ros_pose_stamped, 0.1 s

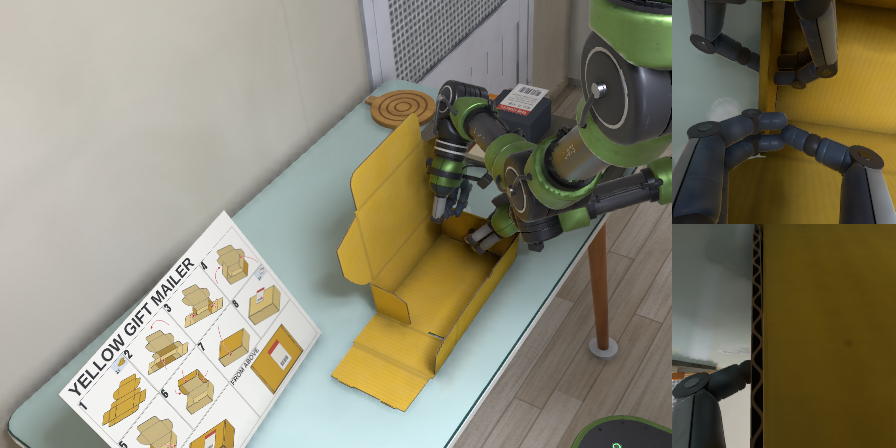R 476 -124 34, 71 1 -70, 0 100 2, 4, tips 0 -10 124, 12 11 127, -12 11 127. L 514 -101 89, 3 -7 -100, -2 100 -7, 0, tips 0 6 127, 12 -6 130, -12 -6 130. Base. Camera -85 919 1114, 50 -57 -65, -82 -56 -14
right_pose: {position: {x: 0.4764, y: -0.1235, z: 0.0340}, orientation: {x: 0.002, y: 0.923, z: 0.009, w: 0.385}}
right_gripper: {position: 0.0042}
right_thumb: {thumb_x: 0.0000, thumb_y: -0.0105, thumb_z: 0.1245}
right_index: {index_x: 0.0115, index_y: 0.0108, index_z: 0.1273}
right_middle: {middle_x: -0.0115, middle_y: 0.0109, middle_z: 0.1273}
left_pose: {position: {x: 0.5140, y: -0.1010, z: 0.0885}, orientation: {x: -0.009, y: 0.999, z: -0.035, w: 0.017}}
left_gripper: {position: 0.0000}
left_thumb: {thumb_x: 0.0000, thumb_y: 0.0056, thumb_z: 0.1270}
left_index: {index_x: 0.0115, index_y: -0.0059, index_z: 0.1302}
left_middle: {middle_x: -0.0115, middle_y: -0.0059, middle_z: 0.1302}
base: {forward: 0.0000, left: 0.0000, turn_left: 0.000}

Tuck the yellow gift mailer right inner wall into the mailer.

right_pose: {position: {x: 0.4773, y: -0.1260, z: 0.0344}, orientation: {x: 0.002, y: 0.923, z: 0.009, w: 0.386}}
right_gripper: {position: 0.0000}
right_thumb: {thumb_x: 0.0000, thumb_y: -0.0006, thumb_z: 0.1192}
right_index: {index_x: 0.0115, index_y: 0.0021, index_z: 0.1238}
right_middle: {middle_x: -0.0115, middle_y: -0.0002, middle_z: 0.1226}
left_pose: {position: {x: 0.5140, y: -0.1010, z: 0.0882}, orientation: {x: -0.009, y: 0.999, z: -0.035, w: 0.017}}
left_thumb: {thumb_x: 0.0000, thumb_y: -0.0004, thumb_z: 0.1240}
left_index: {index_x: 0.0115, index_y: -0.0009, index_z: 0.1272}
left_middle: {middle_x: -0.0115, middle_y: -0.0009, middle_z: 0.1271}
